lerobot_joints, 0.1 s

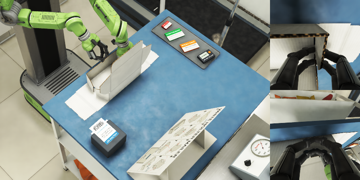R joints -34 -31 31 99 13 -74 -37, 429 3 55, 55 24 -80, -11 97 21, 0, tips 18 -6 143, 18 4 144, -18 6 143, -18 -5 142. L joints -19 1 24 73 22 -103 -42, 539 89 19, 26 9 -96, 2 99 10, 0, tips 19 8 141, 18 -5 143, -18 -6 140, -18 8 140. Torso joints 813. Base. Camera 1257 -805 1581, -32 43 -84, 73 68 7
{"right_j1.pos": -33.8, "right_j2.pos": -31.4, "right_j3.pos": 30.8, "right_j4.pos": 99.1, "right_j5.pos": 13.4, "right_j6.pos": -73.6, "right_j7.pos": -37.0, "right_grip.pos": 0, "right_thumb_x.pos": 18.4, "right_thumb_y.pos": -6.1, "right_thumb_z.pos": 143.1, "right_index_x.pos": 18.4, "right_index_y.pos": 4.2, "right_index_z.pos": 144.0, "right_middle_x.pos": -18.4, "right_middle_y.pos": 5.7, "right_middle_z.pos": 142.9, "right_ring_x.pos": -18.4, "right_ring_y.pos": -4.6, "right_ring_z.pos": 142.3, "left_j1.pos": -18.5, "left_j2.pos": 0.8, "left_j3.pos": 24.5, "left_j4.pos": 72.6, "left_j5.pos": 22.1, "left_j6.pos": -102.6, "left_j7.pos": -41.6, "left_grip.pos": 0, "left_thumb_x.pos": 18.8, "left_thumb_y.pos": 8.5, "left_thumb_z.pos": 141.4, "left_index_x.pos": 18.4, "left_index_y.pos": -4.8, "left_index_z.pos": 142.9, "left_middle_x.pos": -18.4, "left_middle_y.pos": -5.9, "left_middle_z.pos": 139.9, "left_ring_x.pos": -18.4, "left_ring_y.pos": 8.0, "left_ring_z.pos": 139.9, "t1.pos": 812.6, "forward.pos": 0.0, "left.pos": 0.0, "turn_left.pos": 0.0}

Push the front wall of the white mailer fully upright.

{"right_j1.pos": -33.2, "right_j2.pos": -31.9, "right_j3.pos": 31.3, "right_j4.pos": 99.6, "right_j5.pos": 14.8, "right_j6.pos": -74.5, "right_j7.pos": -37.3, "right_grip.pos": 0, "right_thumb_x.pos": 18.4, "right_thumb_y.pos": -9.1, "right_thumb_z.pos": 144.2, "right_index_x.pos": 18.4, "right_index_y.pos": 6.2, "right_index_z.pos": 145.0, "right_middle_x.pos": -18.4, "right_middle_y.pos": 7.7, "right_middle_z.pos": 143.9, "right_ring_x.pos": -18.4, "right_ring_y.pos": -7.6, "right_ring_z.pos": 144.3, "left_j1.pos": -18.7, "left_j2.pos": 1.1, "left_j3.pos": 23.6, "left_j4.pos": 71.8, "left_j5.pos": 21.6, "left_j6.pos": -101.3, "left_j7.pos": -41.8, "left_grip.pos": 0, "left_thumb_x.pos": 18.7, "left_thumb_y.pos": -6.7, "left_thumb_z.pos": 132.4, "left_index_x.pos": 18.4, "left_index_y.pos": 0.0, "left_index_z.pos": 143.9, "left_middle_x.pos": -18.4, "left_middle_y.pos": 5.5, "left_middle_z.pos": 134.2, "left_ring_x.pos": -18.4, "left_ring_y.pos": -4.7, "left_ring_z.pos": 133.8, "t1.pos": 812.2, "forward.pos": 0.0, "left.pos": 0.0, "turn_left.pos": 0.0}
